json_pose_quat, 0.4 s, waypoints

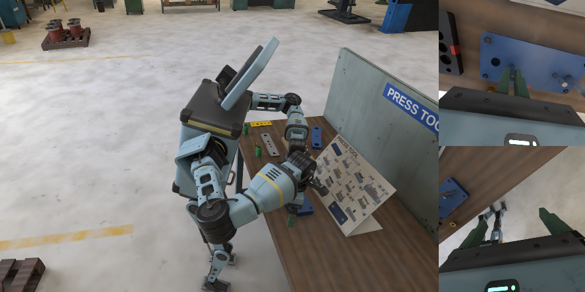R 345 -350 317, 0 1 -100, 0 -100 -1, 110. L 364 88 75, 0 0 -100, 38 -93 0, 11. Base. Camera 250 -1042 1087, -18 78 -60, 97 23 0
{"right": {"position": [0.345, -0.350, 0.317], "rotation": [0.003, -1.000, 0.000, -0.002], "gripper": 0.110}, "left": {"position": [0.364, 0.088, 0.075], "rotation": [0.001, -0.981, -0.192, 0.002], "gripper": 0.011}, "base": [0.000, 0.000, 0.000]}

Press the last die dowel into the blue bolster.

{"left": {"position": [0.364, 0.088, 0.064], "gripper": 0.000}}
